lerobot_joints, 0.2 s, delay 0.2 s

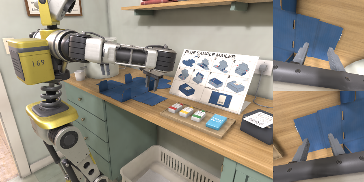R joints 76 48 -83 97 -94 80 49, 465 -192 944, 1 16 -99, 0 99 16, 50. L joints 89 54 -101 95 -84 72 40, 465 249 944, 0 -16 -99, 0 99 -16, 50. Torso joints 461. Base. Camera -281 -837 1304, 65 67 -36, 71 -70 -2
{"right_j1.pos": 76.3, "right_j2.pos": 47.6, "right_j3.pos": -83.5, "right_j4.pos": 96.9, "right_j5.pos": -93.7, "right_j6.pos": 80.5, "right_j7.pos": 48.5, "right_grip.pos": 45, "left_j1.pos": 89.5, "left_j2.pos": 54.5, "left_j3.pos": -101.3, "left_j4.pos": 95.5, "left_j5.pos": -84.3, "left_j6.pos": 72.4, "left_j7.pos": 39.6, "left_grip.pos": 45, "t1.pos": 460.6, "forward.pos": 0.0, "left.pos": 0.0, "turn_left.pos": 0.0}

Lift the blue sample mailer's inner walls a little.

{"right_j1.pos": 70.4, "right_j2.pos": 55.6, "right_j3.pos": -87.2, "right_j4.pos": 105.0, "right_j5.pos": -101.2, "right_j6.pos": 76.3, "right_j7.pos": 49.8, "right_grip.pos": 46, "left_j1.pos": 84.8, "left_j2.pos": 62.1, "left_j3.pos": -105.4, "left_j4.pos": 102.8, "left_j5.pos": -93.4, "left_j6.pos": 68.1, "left_j7.pos": 41.3, "left_grip.pos": 45, "t1.pos": 460.5, "forward.pos": -0.1, "left.pos": 0.0, "turn_left.pos": 0.0}
